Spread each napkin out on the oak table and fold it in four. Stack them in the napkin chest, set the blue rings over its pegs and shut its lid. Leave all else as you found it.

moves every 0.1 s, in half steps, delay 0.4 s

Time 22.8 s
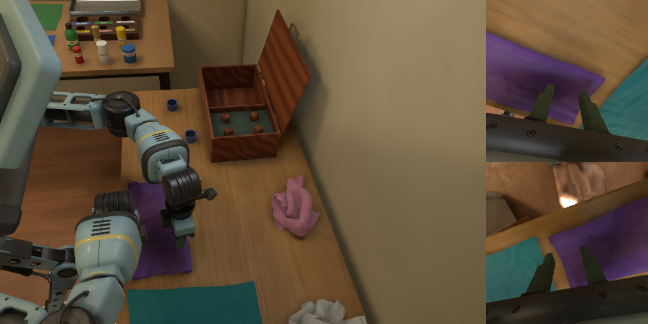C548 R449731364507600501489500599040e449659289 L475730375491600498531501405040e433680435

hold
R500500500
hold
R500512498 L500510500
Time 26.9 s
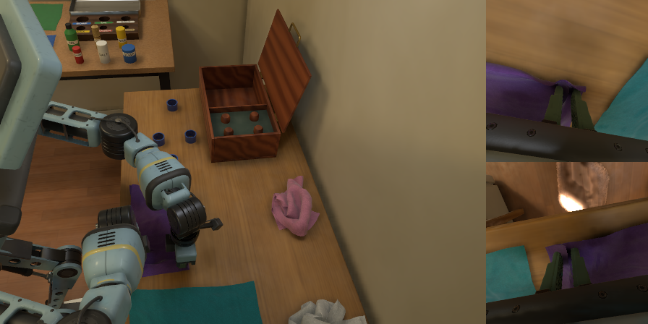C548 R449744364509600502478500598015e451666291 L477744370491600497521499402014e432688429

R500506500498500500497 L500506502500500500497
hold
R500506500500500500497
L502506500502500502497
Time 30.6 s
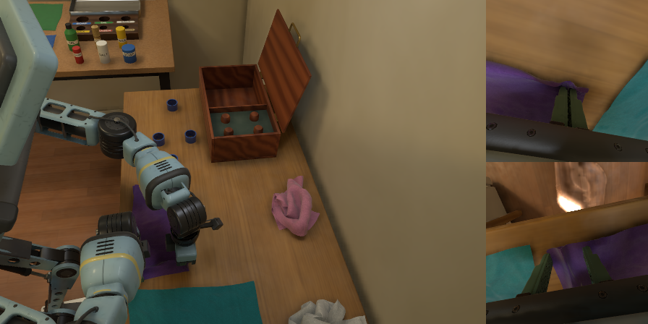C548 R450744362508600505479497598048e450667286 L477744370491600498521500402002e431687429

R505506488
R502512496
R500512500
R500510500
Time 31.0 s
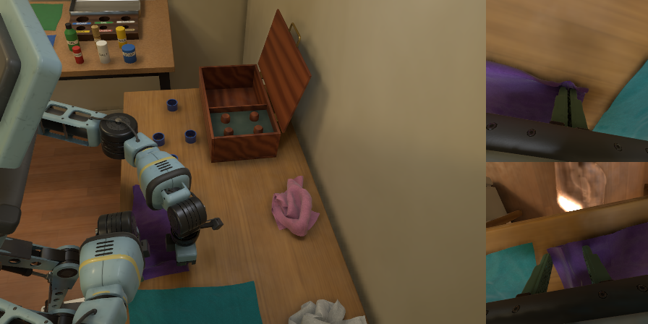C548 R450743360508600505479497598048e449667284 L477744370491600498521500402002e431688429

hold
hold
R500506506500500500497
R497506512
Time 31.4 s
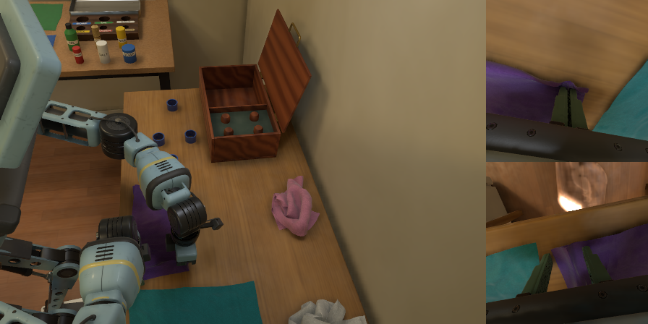C548 R450744360508600505479497598048e449668283 L477744370491600498521500402002e431688429

R497506516500500500497
R495506518
R495506516500500500497
R497506514
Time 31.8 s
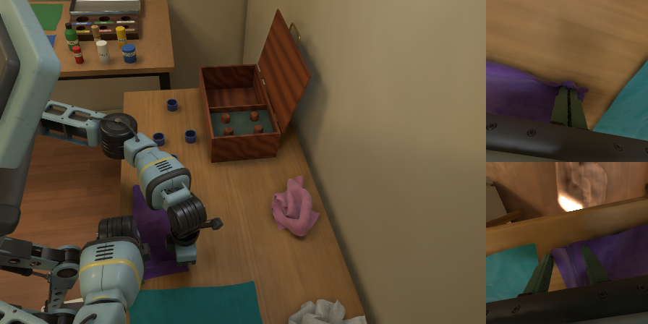C548 R450744361508600505479497598042e449668285 L477744370491600498521500402002e431688429

R498506508500500500497
hold
R500506500498500500497
hold
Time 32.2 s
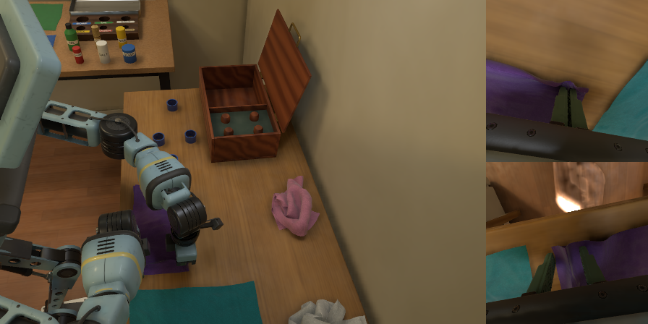C548 R449744364508600506479496598036e451668288 L477744370491600498521500402002e431688429

R500506498498500500497
hold
R500506498500500500497
hold
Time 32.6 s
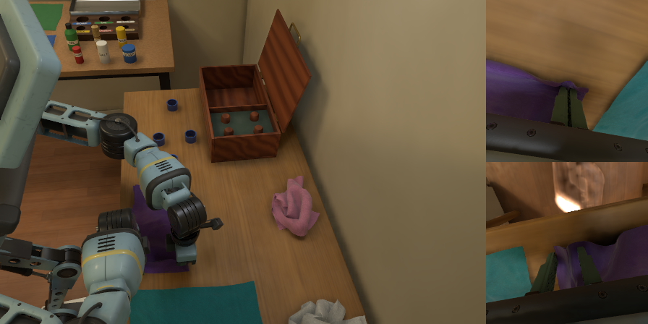C548 R449744365508600505479497598033e451668289 L477744370491600498521500402002e431688429

R500506498498500502497
R500506498498500502494
R500506498498500500494
R500504498498500500494
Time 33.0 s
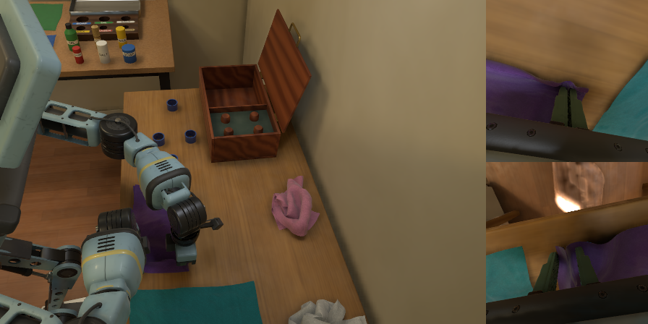C548 R449744365508599506479496598028e451668288 L477744370491600498521500402002e431688429

R500504498500500500494
R500504498500500500494
R500504498498500500495
R500504498498500500497
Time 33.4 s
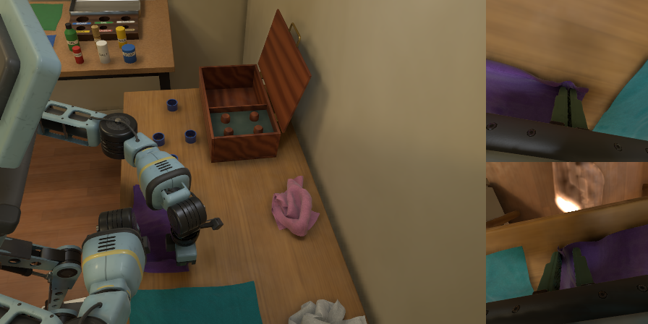C548 R449744365508600505479496598014e451668289 L477744370491600498521500402002e431688429

R502504498500500500497
hold
R500506498500500500497
hold
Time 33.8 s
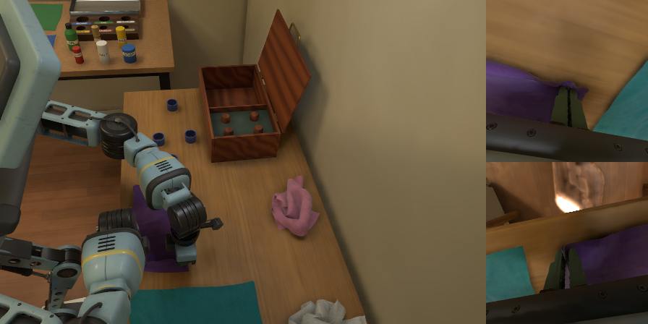C548 R449744365508600505479497598003e451668289 L477744370491600498521500402002e431688429

hold
R500494504498500500504 L498494504
R498480510 L498480510
R497466518498500500500e501470520 L497466518498500500500
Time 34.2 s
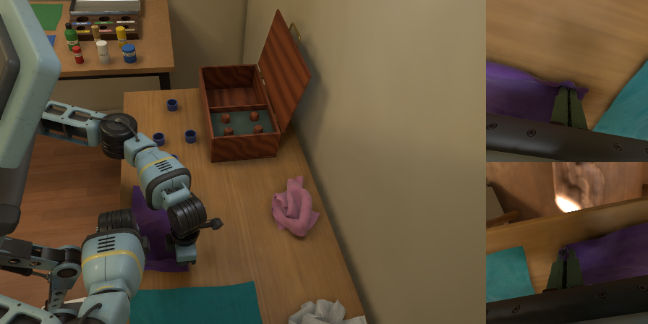C548 R449744365508600506479496598003e451668288 L477744370491600498521500402002e431688429

R495458524498500500500e503468526 L497456524496502500500
R495456530496502500500e505470530 L495454530
R495460532 L495458530498502500500
R495472524 L495474526498500500500
R499478518498500500500 L497478520498500500500
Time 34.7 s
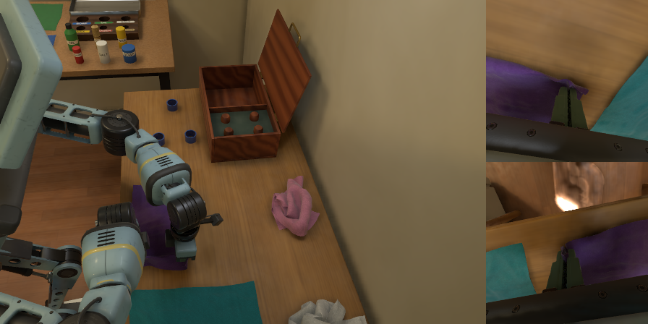C548 R449739367508600504479498598003e451664292 L476740373491600497521499402002e432685435

R498492510498500500500 L498492510
hold
R500500500
hold
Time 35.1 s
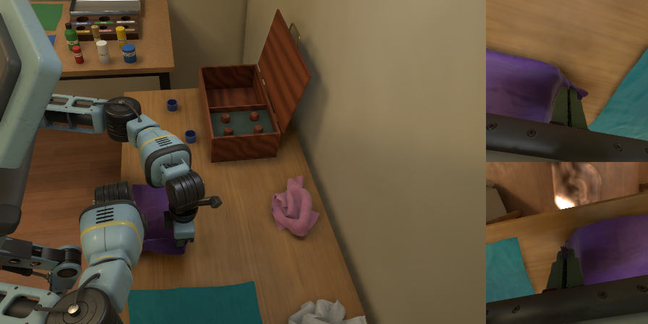C548 R448731373508600502480499598003e452659298 L475731379491599495520497402002e433682442

R500498502 L500498502
R500490508 L500490508498500500500
R497482516 L497482516
R495474526498502500500 L495474526498500500500
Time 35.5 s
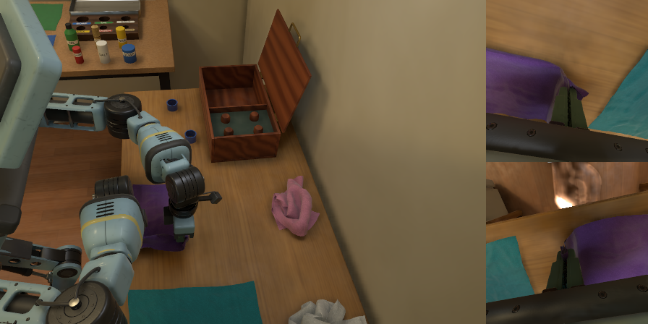C548 R447730374508600502480500598003e452659299 L475731379491599495520497402002e433682442

R495470532496502498500 L495470532496502500500
R492470536496502498500 L494470538496502500500
R492472540496502500500 L494472540496502500500e492484548
R492472544496502500500 L492472542496502500500
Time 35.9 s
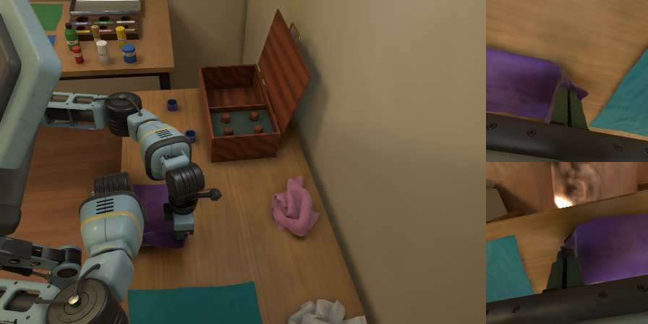C548 R447727377508600501480500598003e452657302 L474727383491599494520496402002e433681447

R492476544 L492474544496502500500
R490484546496500498500 L492484546496502500500
R490492548496502498500 L492492546494502498500
R492504548496502500500e493494558 L492502548
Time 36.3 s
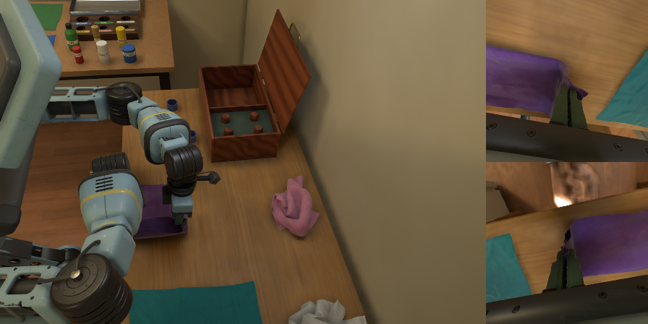C548 R446721385509600498481503598003e452653313 L473721390492599491518492402002e431678457

R492512548496502500500 L492510550496500500500
R492516546496502498500 L492518548494502500500
R490518546 L494520546494502500500e480512547
R490524544498500498500 L492524544496502500500
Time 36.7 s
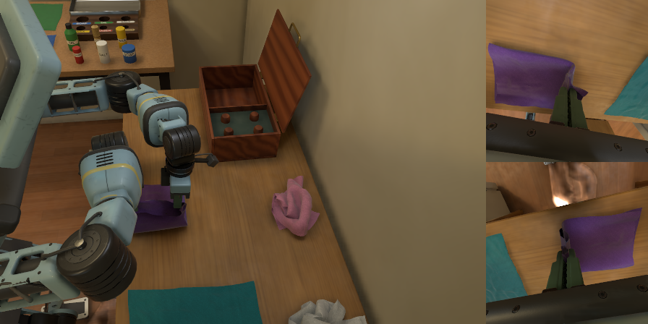C548 R443718397510599495483507598003e451651325 L471718402493599487517489402002e428679468

R492530542496500498500 L492528542496500498500
R494532540496502500500 L494532540496500498500
R494534538498502500500 L494532536496502500500
R492536534 L494536534496502500500
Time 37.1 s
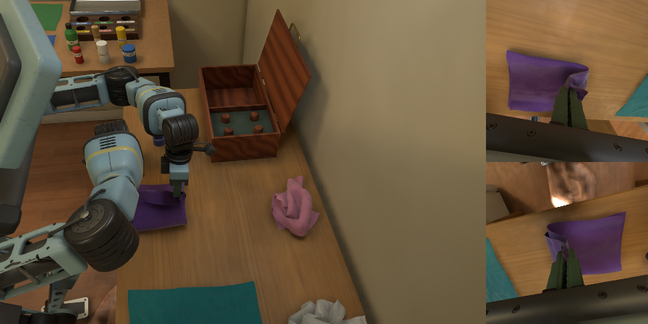C548 R442722406510599493484509598003e450653337 L470722411493598484516485402002e424683478

R493536532498500498500 L495538532
R495538528 L495538528498500498500
R495534522498502500500 L497534522
R495528516498502500500 L497528518498502500500
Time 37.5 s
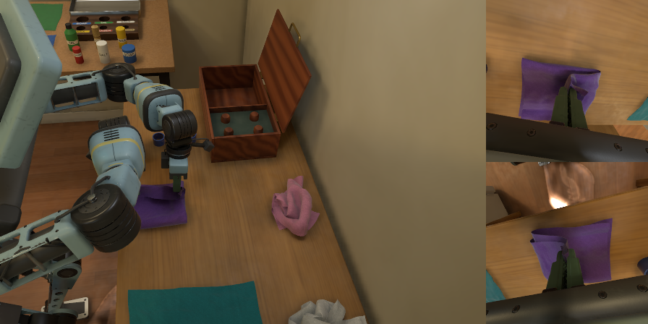C548 R440729414511599490485512598003e448658348 L468729419494598481515482403002e419688486

R497522512 L497522512
R498512506 L498512506
R500504502e502512502 L500504502
Le500492502
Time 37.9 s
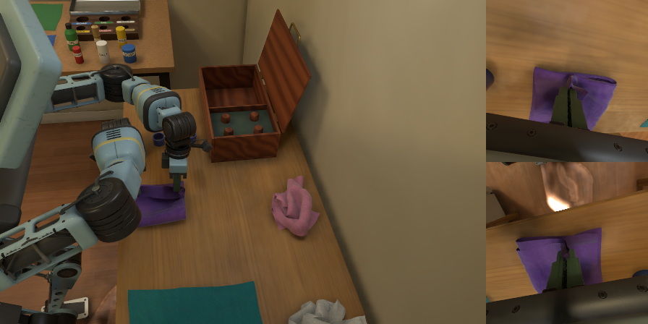C548 R439737420511599488486514598003e447663355 L467737425494598479514480403002e416692491

hold
hold
hold
hold
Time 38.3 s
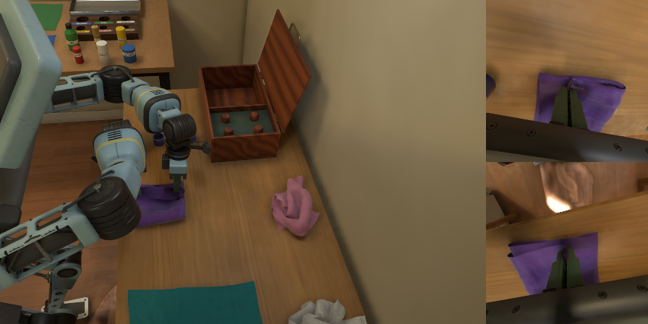C548 R439739421511599488486514598003e447665355 L467739426494598479514480403002e415693491

R500500500500500500532 L500500498500500500533
hold
hold
hold
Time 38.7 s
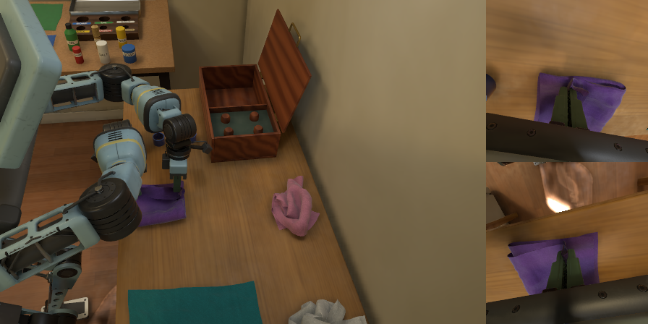C548 R439739421512599488486514598003e447665355 L467739427494598479514480403002e415692491

hold
hold
hold
hold
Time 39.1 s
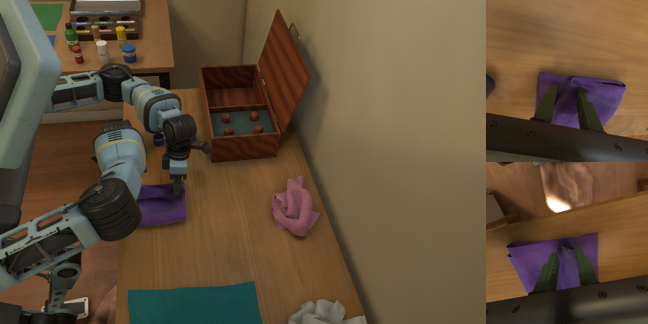C548 R439739421512599488486514598035e447665355 L467739426494598479514480403035e415692491

Re502508500
Re506520498
R500500500e508532494
R500498504e506534498 L500498502
R497498512e500524506 L499498512
R497496520e495520512 L497496522
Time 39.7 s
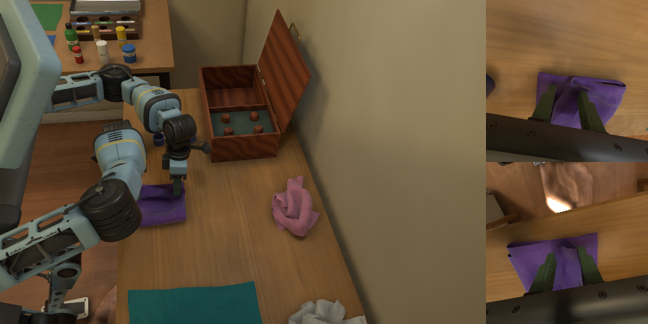C548 R439739421511599488486514598035e447667355 L467739426494598479514480403035e415692491

R495494528504500500500e493512516 L495494530504500500500
R494488534508500500500 L496488534510500500500
R495476532510500502500 L495480532514500503500
R495468528512500503500 L495468528514500503500
